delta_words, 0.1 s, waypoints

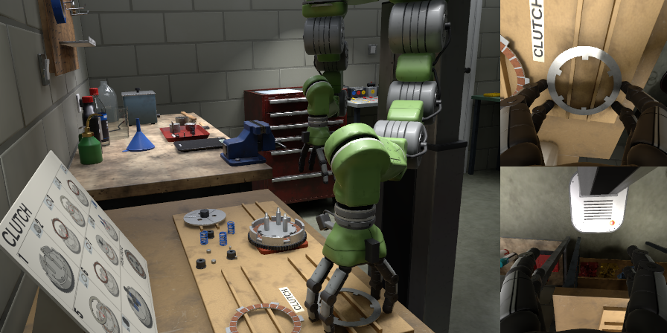R 197 374 1284, 0 100 0, 38 0 -93, 126, tips 18 -74 147, 18 74 147, -18 74 147, -18 -74 147. L 148 404 602, 0 100 0, 91 0 42, 106, tips 18 62 146, 18 -60 147, -18 -56 147, -18 55 147. Base. Camera 430, -1 26 97, 100 4 0

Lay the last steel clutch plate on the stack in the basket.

R away 1 tipaway 0 L left 1 up 13 away 3 tipaway 0 close 15t500498501i500503501m500500499r500503500 B500500500
